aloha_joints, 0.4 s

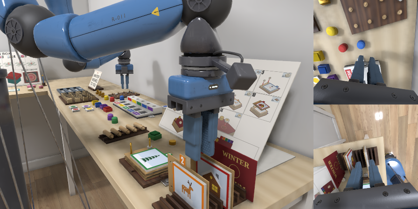R joints 10 37 65 0 -102 -142, 638 -319 146, 0 0 -100, -75 -66 0, 19. L joints 65 2 105 -1 -108 -137, 228 544 83, -2 0 -100, 95 32 -2, 14. Torso joints 794. Base. Camera 632 -674 317, -18 95 -26, 98 18 -2
[1.136, 0.033, 1.838, -0.021, -1.885, -2.388, 0.15, 0.182, 0.646, 1.131, 0.000, -1.774, -2.471, 0.20, 0.794, 0.000, 0.000, 0.000]

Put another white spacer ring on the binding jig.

[0.829, -0.156, 2.044, -0.018, -1.914, -2.024, 0.12, 0.182, 0.646, 1.131, 0.001, -1.774, -2.471, 0.20, 0.794, 0.000, 0.000, 0.000]
